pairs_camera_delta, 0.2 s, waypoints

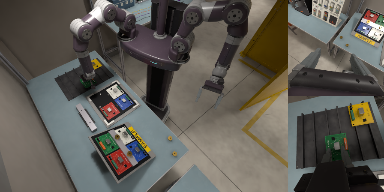R -432 -133 1188, -39 7 92, 77 -53 36, 32. L 346 41 866, -32 93 19, -89 -36 29, 94. Base. Camera 1835, 1 -56 -83

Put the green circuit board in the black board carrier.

R: position x=-2 y=+0 z=+4 rotation rx=+0.0 ry=-0.2 rz=+0.2 | L: position x=+1 y=+0 z=+0 | base forward=+0 left=+0 turn_left=+0.0
